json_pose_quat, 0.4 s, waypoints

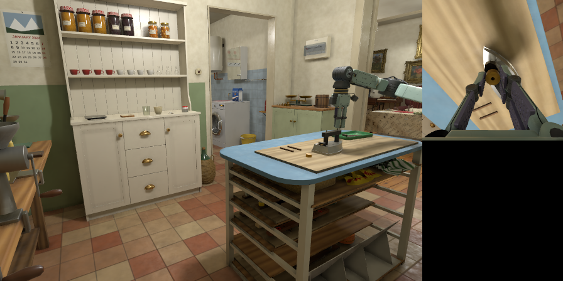R 716 26 929, 0 0 -100, -49 87 0, 25. Base. Camera 698 1400 1129, 47 -86 -22, -88 -48 -3
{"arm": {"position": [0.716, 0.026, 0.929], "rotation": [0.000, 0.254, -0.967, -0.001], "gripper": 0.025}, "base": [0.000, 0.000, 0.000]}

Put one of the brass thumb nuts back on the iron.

{"arm": {"position": [0.716, 0.026, 0.919], "gripper": 0.016}}
